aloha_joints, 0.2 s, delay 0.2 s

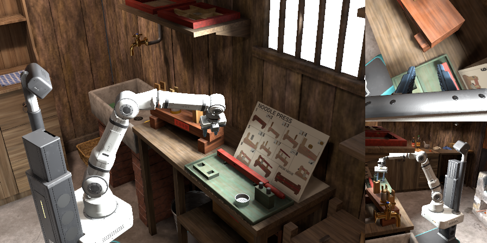R joints 43 21 79 28 85 -102, 524 -285 161, 27 39 -88, 82 -57 0, 42. Torso joints 258. Camera -791 -1380 1129, 64 61 -47, 67 -74 -5
[0.744, 0.370, 1.385, 0.490, 1.479, -1.779, 0.38, 0.258]

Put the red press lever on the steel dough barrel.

[0.832, 0.606, 1.062, 0.382, 1.643, -1.998, 0.38, 0.258]
